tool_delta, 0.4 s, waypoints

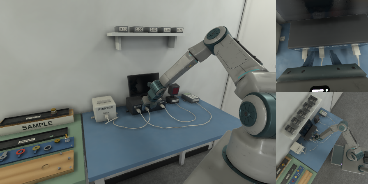R 63 450 874, -21 82 53, 93 0 37, 51. Camera 503, 0 36 93, 100 0 0

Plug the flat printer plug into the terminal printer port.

R487499415
